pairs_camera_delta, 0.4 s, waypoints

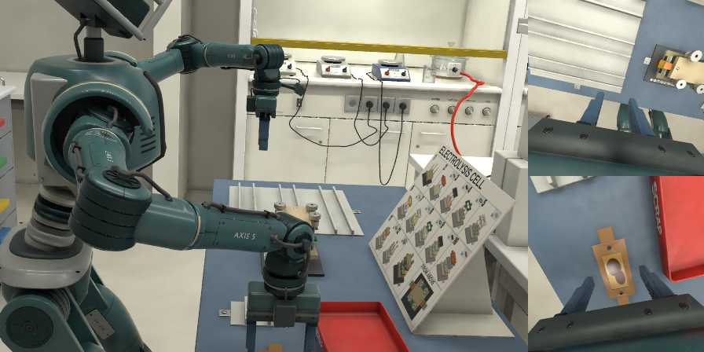R 24 289 1090, -6 95 30, 100 4 5, 80. L -2 -81 1652, -6 96 28, 4 28 -96, 43. Base. Camera 619, 5 -96 -29

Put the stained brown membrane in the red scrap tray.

R: position x=+0 y=+17 z=+5 rotation rx=+0.0 ry=+0.0 rz=-0.1 | L: position x=+0 y=+0 z=+0 | base forward=+0 left=+0 turn_left=+0.0
